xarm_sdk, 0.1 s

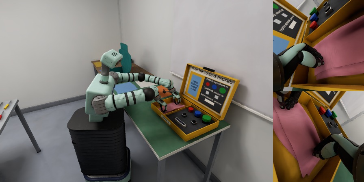R 554 37 819, 0 0 -100, 78 -63 0, 3, tips 13 32 105, 18 47 105, 3 47 105. L 697 144 819, 1 0 -100, -77 64 -1, 2, tips 13 -32 105, 18 -47 105, 3 -47 105. Base. Camera 339 -989 1556, -1 89 -46, 100 -1 -4
right.set_servo_cartesian([554.0, 37.1, 818.6, -180.0, -0.1, 51.0])
right.set_gripper_position(31)
right.move_thumb(12.7, 31.5, 104.6)
right.move_index(17.8, 47.0, 105.3)
right.move_middle(3.2, 47.1, 105.2)
left.set_servo_cartesian([696.6, 144.3, 818.9, -179.5, 0.7, -129.5])
left.set_gripper_position(22)
left.move_thumb(12.5, -32.3, 104.7)
left.move_index(18.0, -47.2, 105.3)
left.move_middle(3.4, -46.9, 105.2)
base.move(0.0, 0.0, 0.0)

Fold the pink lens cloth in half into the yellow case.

right.set_servo_cartesian([552.4, 36.5, 816.9, -179.9, 0.0, 52.0])
right.set_gripper_position(43)
right.move_thumb(11.4, 31.4, 104.6)
right.move_index(17.9, 47.2, 105.4)
right.move_middle(3.0, 49.6, 106.1)
left.set_servo_cartesian([692.5, 147.0, 818.0, -179.5, 0.6, -128.5])
left.set_gripper_position(37)
left.move_thumb(12.7, -31.5, 104.2)
left.move_index(18.0, -47.2, 104.8)
left.move_middle(3.3, -47.0, 104.4)
base.move(0.1, -0.1, 0.0)
